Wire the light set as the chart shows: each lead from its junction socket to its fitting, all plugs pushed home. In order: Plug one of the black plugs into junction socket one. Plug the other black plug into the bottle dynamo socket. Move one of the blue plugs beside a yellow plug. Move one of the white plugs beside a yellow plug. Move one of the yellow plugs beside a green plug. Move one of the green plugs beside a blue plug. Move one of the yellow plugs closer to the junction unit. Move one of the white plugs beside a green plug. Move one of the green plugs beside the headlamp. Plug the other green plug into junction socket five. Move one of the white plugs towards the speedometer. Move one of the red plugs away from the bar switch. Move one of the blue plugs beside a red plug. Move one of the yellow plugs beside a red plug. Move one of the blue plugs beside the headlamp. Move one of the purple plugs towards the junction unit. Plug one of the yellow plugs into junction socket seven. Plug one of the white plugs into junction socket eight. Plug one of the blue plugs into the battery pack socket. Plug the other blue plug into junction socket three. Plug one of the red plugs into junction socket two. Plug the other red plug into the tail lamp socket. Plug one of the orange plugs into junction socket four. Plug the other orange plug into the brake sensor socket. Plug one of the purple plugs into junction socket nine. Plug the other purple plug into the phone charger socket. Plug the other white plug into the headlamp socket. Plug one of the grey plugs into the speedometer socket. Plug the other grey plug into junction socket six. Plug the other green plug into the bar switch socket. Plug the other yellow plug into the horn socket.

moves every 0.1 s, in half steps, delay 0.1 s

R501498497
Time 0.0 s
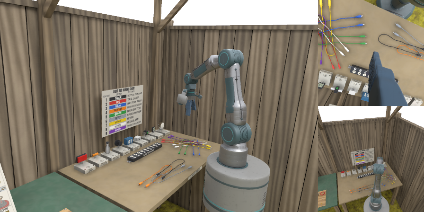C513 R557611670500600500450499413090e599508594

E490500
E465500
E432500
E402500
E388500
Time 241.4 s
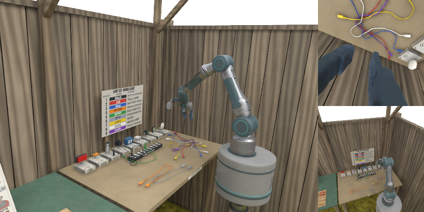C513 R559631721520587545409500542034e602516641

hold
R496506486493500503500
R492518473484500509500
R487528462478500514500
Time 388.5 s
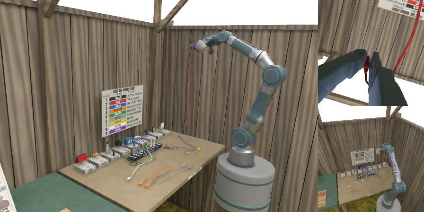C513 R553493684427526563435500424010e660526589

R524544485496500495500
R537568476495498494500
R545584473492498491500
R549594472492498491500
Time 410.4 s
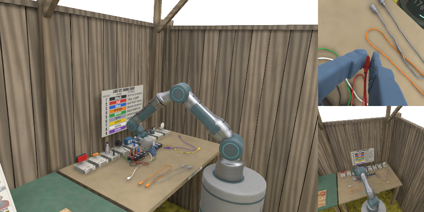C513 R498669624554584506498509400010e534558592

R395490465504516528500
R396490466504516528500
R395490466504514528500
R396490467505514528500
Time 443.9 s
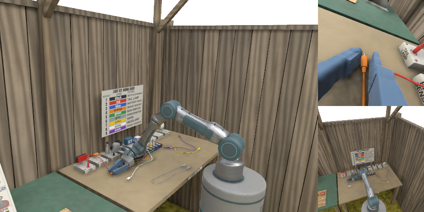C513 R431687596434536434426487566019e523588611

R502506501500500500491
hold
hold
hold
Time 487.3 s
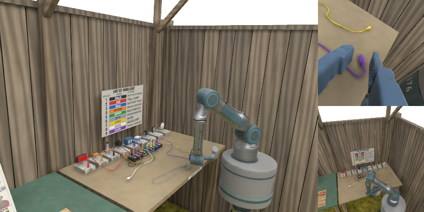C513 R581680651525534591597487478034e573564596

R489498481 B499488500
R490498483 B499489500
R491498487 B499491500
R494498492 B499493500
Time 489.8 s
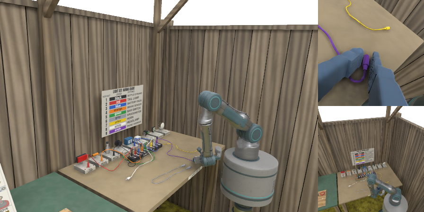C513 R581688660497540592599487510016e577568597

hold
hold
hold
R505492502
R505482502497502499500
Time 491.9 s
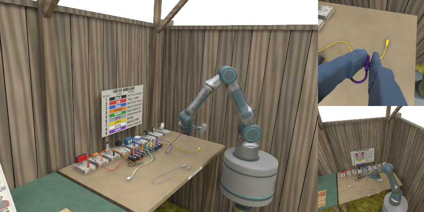C513 R560650681521569569582526449010e608533633

R449498559488528524500
R450506558488528524500
R450514558488528524500
R448518556488526524500
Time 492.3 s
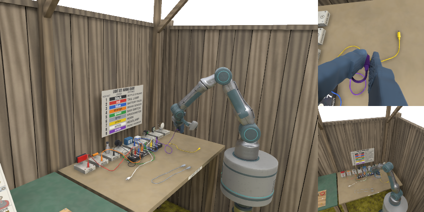C513 R548650694523579557563533430010e604535642

R443512551488526524500
R437504545488528524500
R431498538487528524500
R428494534487528525500
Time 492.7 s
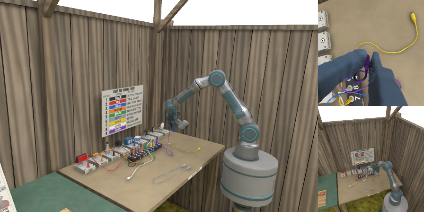C513 R535653704520587545541534416010e597541650

R426490533488528525500
R426488532488528525500
R425488534489528525500
R426490532489528526500
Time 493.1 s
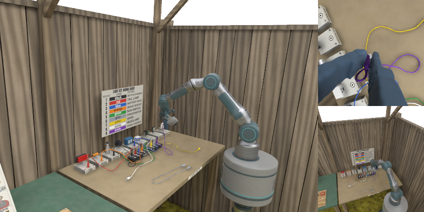C513 R519651711512594533517531406010e591547657

R425494528488528524500
R424500520486528525500
R426510508487528525500
R426522493488528526500
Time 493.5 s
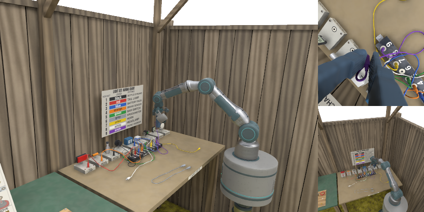C513 R503651717502598522492522403010e585556664

R427530484488528524500
R430538482489528524500
R434544491487528525500
R442550500488528526500
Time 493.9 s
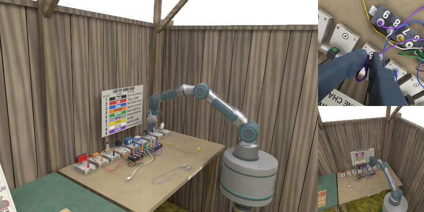C513 R487658714489598514468510406010e578566667

R454554510488526524500
R466556513488524523500
R478552511490522521500
R489548506490520516500
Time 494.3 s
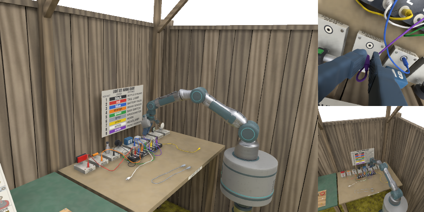C513 R477670717476597509451496413010e574574671

R498534501495514512500
R502522499497508507500
R502508499
hold
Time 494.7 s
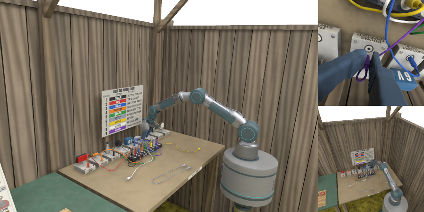C513 R476677717470595508443489418010e574576673

hold
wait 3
R502502496498500501500
R501506494
R502508496
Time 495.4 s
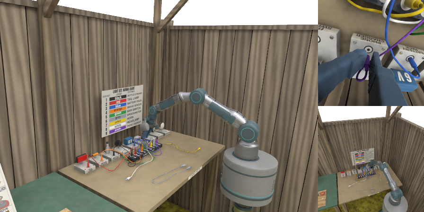C513 R476677717470595507444488418010e574576673

R502508496498500501500
R502508496
R502508496
R502508499
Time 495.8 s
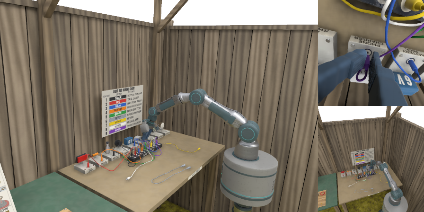C513 R476680717469595506444487418010e573577673

R502508499
R503510501
R504514500
R504516500
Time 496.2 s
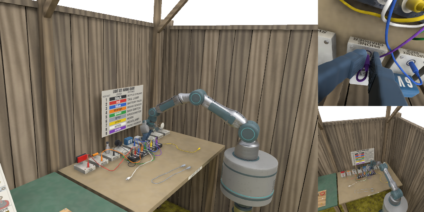C513 R476681716469595507444487418010e573578674

R504520500
R504524500
R506528499
R506530499
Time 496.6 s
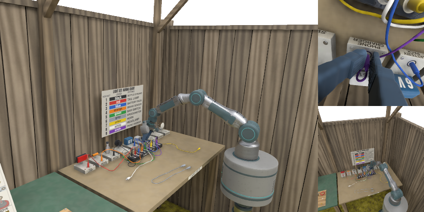C513 R476682716468594507444487418010e573578674

R508530497
R508534497
R508538497
R510544496
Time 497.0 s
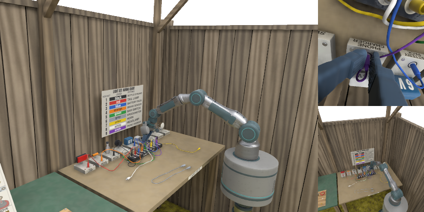C513 R476683717467594508444487418010e573579674

R510548496
R500500500500500500500
hold
hold
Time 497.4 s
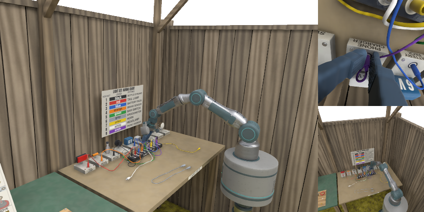C513 R476683717467594508444487418010e573578673

hold
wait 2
R502498499500500500510
hold
hold
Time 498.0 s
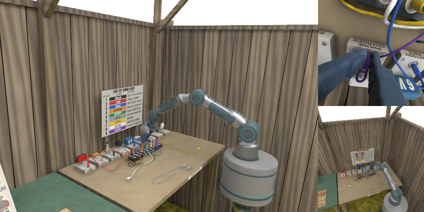C513 R476683717467594508444487418013e573578673

hold
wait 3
R505496497
R508488495
R515472493501498502500
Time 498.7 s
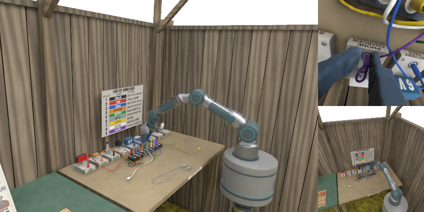C513 R476683716467594508444487418020e573578673

R522450493504496502500
R532428492507494503500
R537412484508494505500
R538408473511492507500
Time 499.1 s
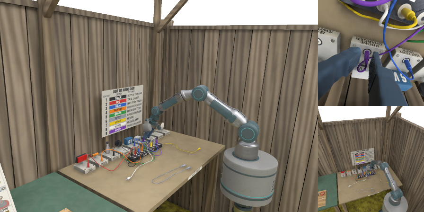C513 R480674715465593510446489417020e578568671

R530410460511490507514
R518414442511490508500
R510418431510490506500
R506422425512490505500
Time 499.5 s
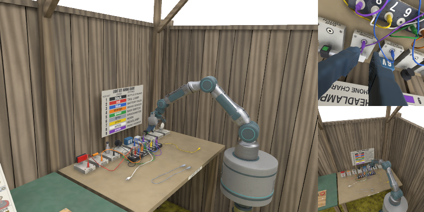C513 R486655707459590515452493413030e589551662

R505424426512490505500
R505428429510490506500
R505438440508492507500
R504456459506494504500
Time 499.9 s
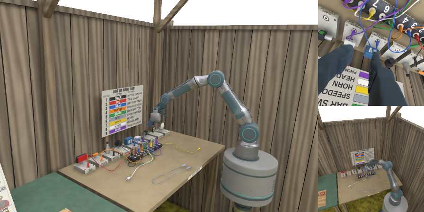C513 R487640691454587519459498409034e598541652

R503474477503496501500
R502488490
hold
hold
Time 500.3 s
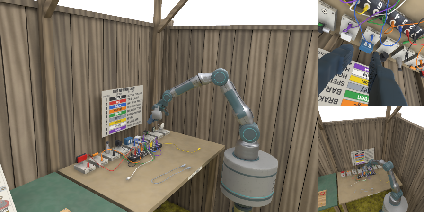C513 R487633685452585520462500408034e601538648

hold
hold
hold
R504498500
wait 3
R499504487493504499500
R495510472486508497500
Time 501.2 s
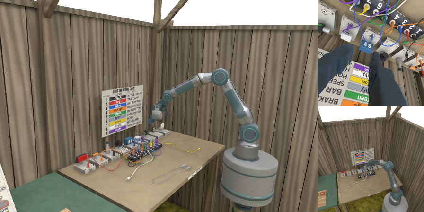C513 R487633685452585520462500408034e602538648

R490518456478514494500
R489524446474516490500
R489526439471518489500
R489526438469518491500
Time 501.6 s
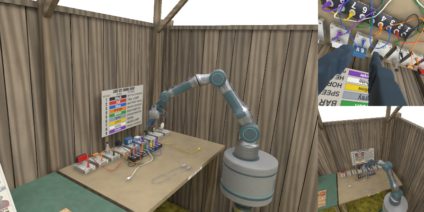C513 R485637677457590512453489412034e597540648

R488524439468518492500
R488526438469518490500
R488526437469518491500
R487526437469518491500
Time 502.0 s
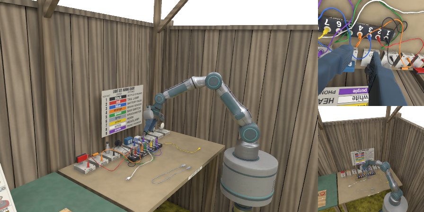C513 R482643664464593496440474424034e591545647

R488524438468516492500
R489524437467516491500
R488524437467518491500
R486524439469518490500
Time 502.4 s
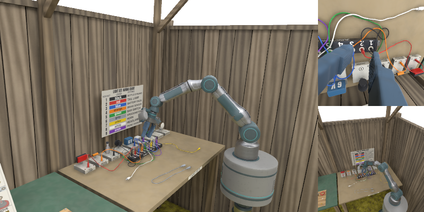C513 R479649650469593479429463440034e584551647

R486522439469518491500
R488524439468518491500
R489524438468518491500
R489522438468518491500
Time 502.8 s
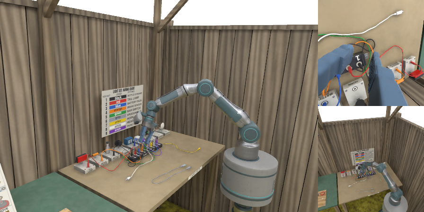C513 R475655637472588462419457459034e578557646

R486522438468518491500
R486522438468518491500
R487522438468518491500
R487522441469518491500
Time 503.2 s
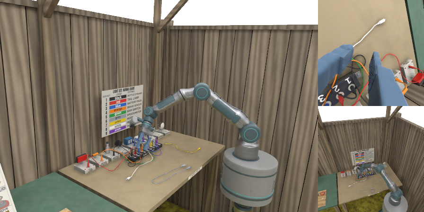C513 R472660624472580447412456480034e573564645

R487522439467518491500
R487522439468518492500
R485522439470518492500
R486520440468518492500
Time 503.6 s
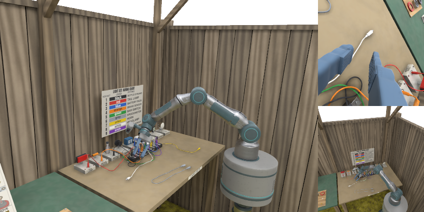C513 R468666611470568434408461502034e568571643

R486520441469518490500
R487520441469520490500
R485522442469520491500
R487524445469518492500
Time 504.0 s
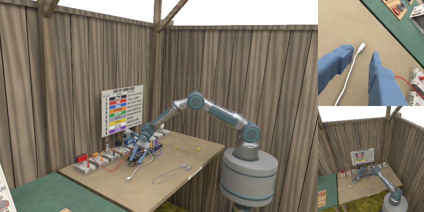C513 R464671598464555424407471523034e564578640

R489528458470516491500
R494530472473516492500
R497524486480512496500
R501516494488508497500
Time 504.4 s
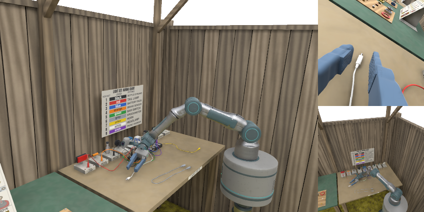C513 R461677589458540419409484539034e560587637

R503506500494504498500
hold
hold
R502504488500502500481
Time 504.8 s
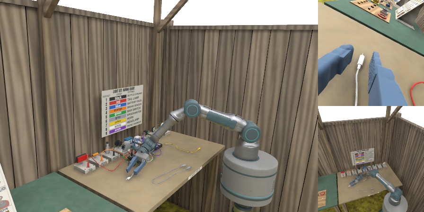C513 R461680588455536418411487543034e558590637

R500510479500504500500
R501516474499504502500
R500518479500504503500
R500518487500504500500
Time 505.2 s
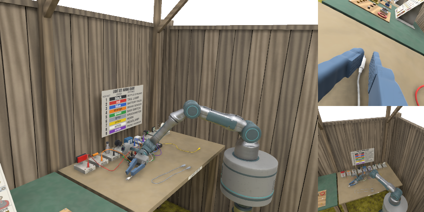C513 R460682584454536419412487545015e558591635

R501514493500502500500
R501510498
R500508500
hold
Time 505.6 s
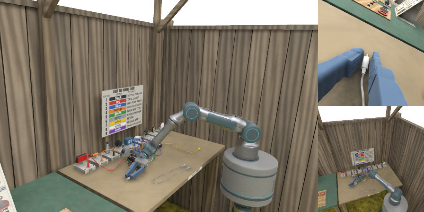C513 R460686582452536420412487546015e557594633

hold
hold
R504496501500500500494
hold
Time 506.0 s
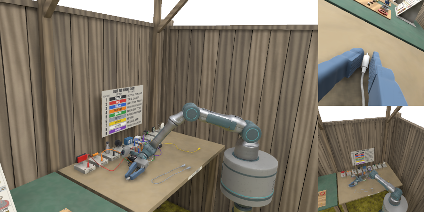C513 R460687582452536420412487547015e557595633

R503496500
hold
hold
hold
R504488501
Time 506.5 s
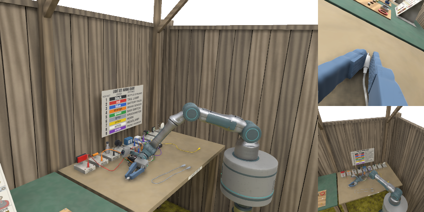C513 R460687582452536420412487546010e557595633

R504482501
R504474501
R507470501500500500495
R509464502500500500495
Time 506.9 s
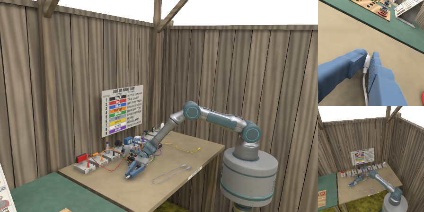C513 R460684582452536420412487547010e558593633

R509460502500500500495
R509458505
R509458505
R508472503
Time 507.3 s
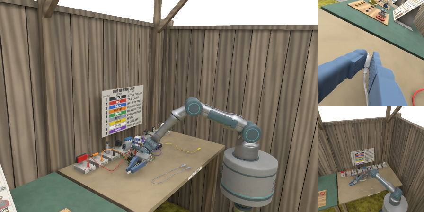C513 R462676582452536420413487547009e560586633

R506488499
R503496500
hold
hold
hold
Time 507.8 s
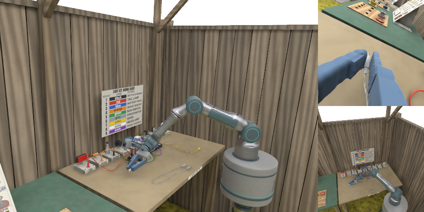C513 R462674583452536420412488547009e561583634

R528480522506498502500
R555462546512494504500
R580444570516490504500
R594442581519488504500
